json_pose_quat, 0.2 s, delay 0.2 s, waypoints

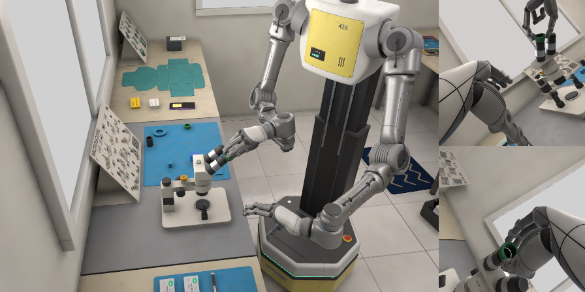R 592 -58 1046, 60 -45 -66, 76 7 65, 31, tips 14 25 134, 26 71 136, 6 73 135, -11 46 60. L 672 158 927, 30 -68 -67, -27 61 -74, 104, tips 9 10 133, 25 -112 135, 6 -113 135, -11 -113 131. Base. Camera 1396 696 1891, -57 -57 -59, -71 70 1
{"right": {"position": [0.592, -0.058, 1.046], "rotation": [0.407, 0.677, 0.608, 0.080], "gripper": 0.031, "thumb": [0.014, 0.025, 0.134], "index": [0.026, 0.071, 0.136], "middle": [0.006, 0.073, 0.135], "ring": [-0.011, 0.046, 0.060]}, "left": {"position": [0.672, 0.158, 0.927], "rotation": [0.086, -0.189, 0.893, -0.399], "gripper": 0.104, "thumb": [0.009, 0.010, 0.133], "index": [0.025, -0.112, 0.135], "middle": [0.006, -0.113, 0.135], "ring": [-0.011, -0.113, 0.131]}, "base": [0.000, 0.000, 0.000]}

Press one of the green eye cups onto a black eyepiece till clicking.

{"right": {"position": [0.598, -0.063, 1.039], "rotation": [0.404, 0.676, 0.611, 0.081], "gripper": 0.017, "thumb": [0.011, 0.059, 0.123], "index": [0.023, 0.052, 0.130], "middle": [0.006, 0.058, 0.129]}, "left": {"rotation": [0.086, -0.189, 0.894, -0.398], "middle": [0.007, -0.113, 0.135]}}
